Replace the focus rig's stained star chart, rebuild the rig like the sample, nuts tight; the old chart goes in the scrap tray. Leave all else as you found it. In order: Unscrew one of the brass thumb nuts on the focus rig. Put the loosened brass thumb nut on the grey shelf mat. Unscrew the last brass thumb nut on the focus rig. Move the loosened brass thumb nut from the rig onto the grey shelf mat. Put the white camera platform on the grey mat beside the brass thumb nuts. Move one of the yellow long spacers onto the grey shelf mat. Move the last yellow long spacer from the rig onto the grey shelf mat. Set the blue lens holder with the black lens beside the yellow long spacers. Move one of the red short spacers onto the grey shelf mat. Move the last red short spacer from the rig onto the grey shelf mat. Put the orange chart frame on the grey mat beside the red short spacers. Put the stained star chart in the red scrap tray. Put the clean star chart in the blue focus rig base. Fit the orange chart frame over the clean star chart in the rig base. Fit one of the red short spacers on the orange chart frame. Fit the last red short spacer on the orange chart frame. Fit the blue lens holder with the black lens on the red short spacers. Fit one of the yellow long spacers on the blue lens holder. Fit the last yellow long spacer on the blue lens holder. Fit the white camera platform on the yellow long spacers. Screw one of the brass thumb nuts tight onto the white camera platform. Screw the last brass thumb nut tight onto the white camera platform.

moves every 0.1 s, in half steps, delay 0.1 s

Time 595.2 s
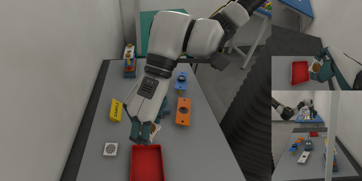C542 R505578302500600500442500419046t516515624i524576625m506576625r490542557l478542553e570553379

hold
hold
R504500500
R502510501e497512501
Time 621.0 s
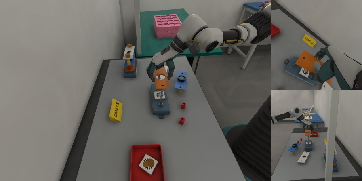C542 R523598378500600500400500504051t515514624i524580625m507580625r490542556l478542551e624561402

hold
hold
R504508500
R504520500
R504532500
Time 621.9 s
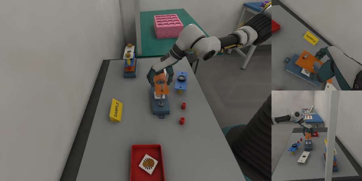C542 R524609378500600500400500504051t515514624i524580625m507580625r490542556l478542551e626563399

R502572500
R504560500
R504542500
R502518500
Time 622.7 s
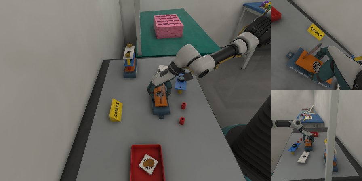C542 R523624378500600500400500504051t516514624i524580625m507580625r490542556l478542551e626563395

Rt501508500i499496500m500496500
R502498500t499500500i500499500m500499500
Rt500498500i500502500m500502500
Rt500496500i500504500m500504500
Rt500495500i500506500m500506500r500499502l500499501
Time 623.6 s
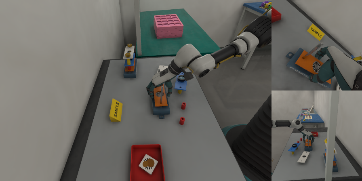C542 R524622378500600500400500504062t515508625i524585625m506585625r490540562l478540556e626563396

R528472496i500488500m500488500
R555478491t500510500i500488500m500488500
R578480485t500509500i500495500m500495500
R592484478t500503500i500495500m500495500
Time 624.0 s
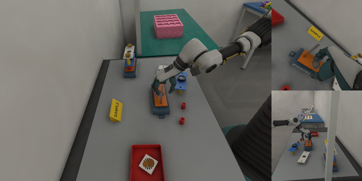C542 R532618376500600500400500504034t516521625i524570625m506570625r490540566l479539560e633568401

R593486472t499504500m500498500
R578492455t500503499i499496499m500497499l500500499
R560500437t500501500i500499500m500499500
R527512422t500501500
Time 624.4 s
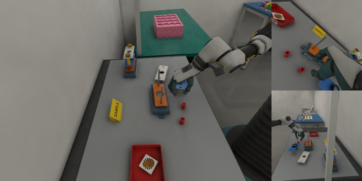C542 R547616369500600500400500504027t515525624i524567625m506568625r490540566l479539559e646573400

R502520412m500501500
R480526406i500501500l500500501
R472526407
R474520425
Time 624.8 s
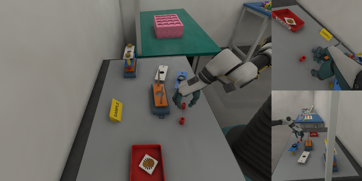C542 R545621351500600500400500504028t515525625i524568625m506568625r490540566l479539560e643572383

R482512448
R492504473
hold
hold
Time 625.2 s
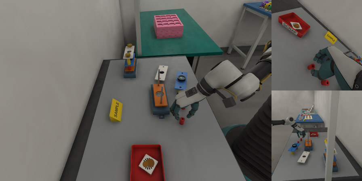C542 R543623344500600500400500504028t515525625i524568625m506568625r490540566l479539560e640569377

hold
R504508500
R504518500
R504524500
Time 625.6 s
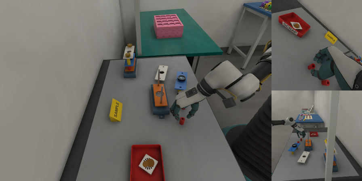C542 R543625344500600500400500504028t515525625i524568625m506568625r490540566l479539560e640569377

R502520500t500507500i500494500m500495500
R500510500t500511500i500488500m500489500
R502504500t500506500m500489500
Rt500505500i500494500m500495500
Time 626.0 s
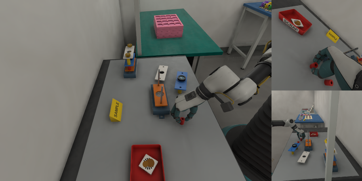C542 R543629345500600500400500504014t515532625i524560626m506561626r490540566l479539560e640569376

Rt500504498i499499499m500500499
Rt501510497i499499499m500499499r500500498l500500498
Rt501514496i499496498m500497498r500500497
Ri499495498m500495498l501500497
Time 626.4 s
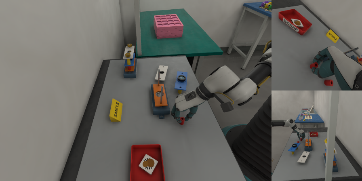C542 R543629345500600500400500504012t515533624i524560626m506562625r490540565l478540559e640569376

Ri499494498m500494498r500500497
Rr500500497l501501497
R502488500
R502470500r500500497l500500498
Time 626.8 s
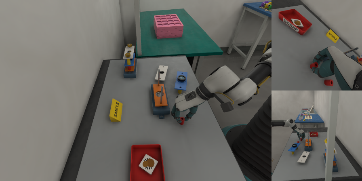C542 R543628345500600500400500504012t515534624i524560625m506561625r490540561l479540555e640569377

R498442502r500500497l500500498
R495416508
R484402519
R471400532m499494497r500501498l500501498
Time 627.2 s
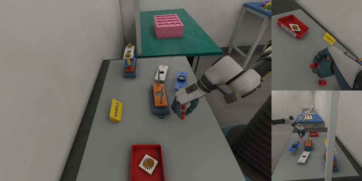C542 R542615346500600500400500504012t515534624i524560625m506561625r490540559l479540553e640569378

R460402543
R456406548
R456408548r499501499l500501499
R458414546
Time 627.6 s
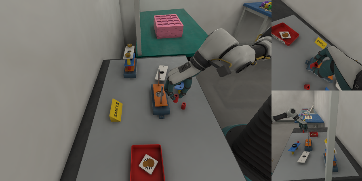C542 R533598355500600500400500504011t515534624i524560625m505561625r490541557l478541552e631566384

R460428545
R460454545r500502499
R466482539
R478504526
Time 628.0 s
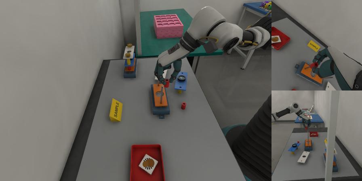C542 R525588364500600500400500504011t515534624i524560625m505561625r490543556l478542551e622560389

R491514513500498502500
hold
hold
hold
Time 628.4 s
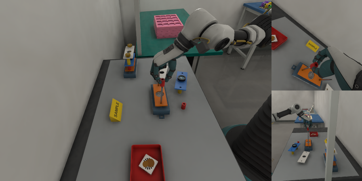C542 R523590365500600500400500503011t515534624i524560625m505561625r490543556l478542551e622560391

R502496500
R502498500
R502500498
R502504498
R504506498
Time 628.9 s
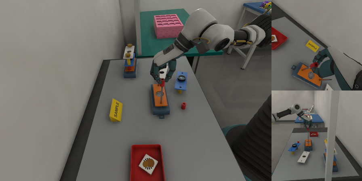C542 R523591365499600500400499503011t515534624i524560625m505561625r490543556l478542551e622560391

R504506500
R504506498
hold
hold
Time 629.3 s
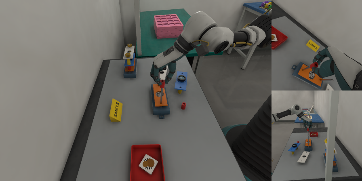C542 R523593365500600500400500503011t515534624i524560625m505561625r490543556l478542551e623561391

R502496500
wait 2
R504512500
R504530498
R504556498
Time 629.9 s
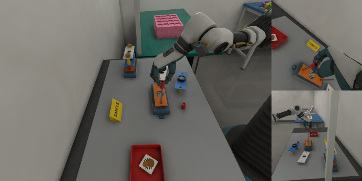C542 R523595365499600500400499503011t515534624i524560625m505561625r490543556l478542551e623561391

R502568498
R504580500
R504580500
R504566500
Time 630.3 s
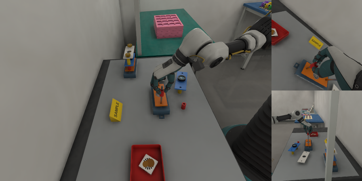C542 R523609365500600500400500503011t515534624i524560625m505561625r490543556l478542551e625562389

R502542498
R502518498
Rt503511496i498493498m501495498
hold
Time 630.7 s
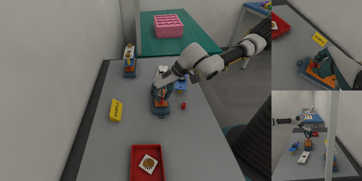C542 R523617365499600500400499503011t514534624i524560625m505561625r490543556l478542551e625563388

R502496500
hold
Rt501506499i499497499m500497499
R504498500t499500500i500501500m499500500
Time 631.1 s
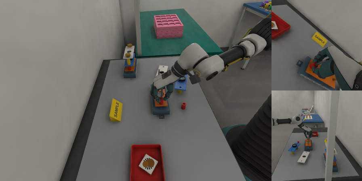C542 R523617365499600500400499503011t515534624i524560625m506561625r490543556l478542551e625562388

Rt500498500i500502500m500502500
Rt500496500i500504500m500504500
Rt500493500i500508500m500508500r500499502l500499501
Rt500493500m500509500r500497503l501498505
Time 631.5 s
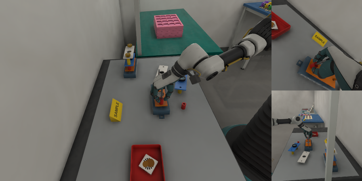C542 R524618365499600500400499503018t515531624i524563626m506564625r490543556l478542551e625563388

R502486498t500496500i500504500m500504500r500498506l500499503
R502468498r500499504l501498506
R502442500m500498500
R502414500r500500502
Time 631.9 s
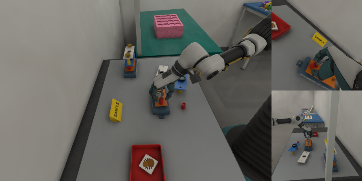C542 R523614365499600500400499503028t515526624i524569626m506569625r490541561l478540556e625563389

R502402500r500500502l500500502
R504404498r500500502
R516422499r500500502
R532440501r500500502
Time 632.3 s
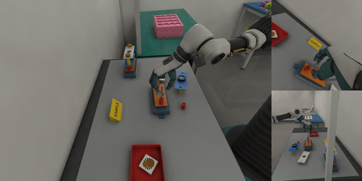C542 R524597365499600500400499503028t515526624i524568626m506568625r490541564l478539559e624562391

R548468500r500500502
R552494501
R558526501500502498500
R562552501
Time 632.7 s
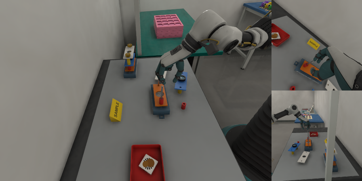C542 R532593365499600500400499503028t515526624i524568626m506568625r490540566l478539559e630566395

R568572502
R570580502
R564588500
R550592500
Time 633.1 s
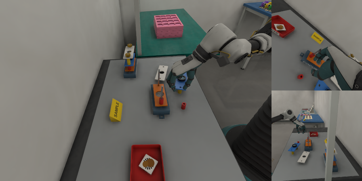C542 R545607366500600500400500504028t515526624i524568626m506568625r490540566l478539559e643573398

R532584499
R516566499
R506540499
R500516500
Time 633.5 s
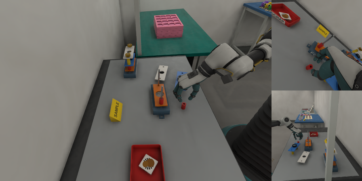C542 R550622366500600500400500504028t515526624i524568626m506568625r490540566l478539559e649574397

hold
hold
hold
R502506498
R500516496
